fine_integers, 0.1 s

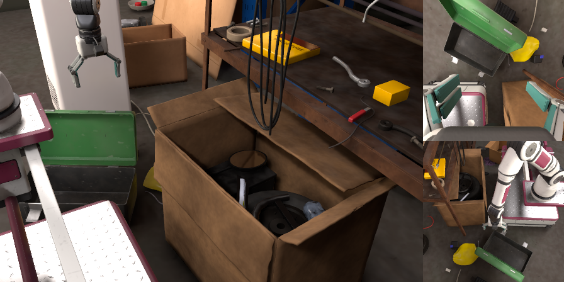R 623 -329 517, 0 0 -100, 0 -100 0, 120. Camera -637 -49 1129, 73 -40 -56, -48 -88 0
62266,-32861,51701,-31411,8,16,11999

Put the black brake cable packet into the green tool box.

62233,-32887,51718,-31411,8,16,11692
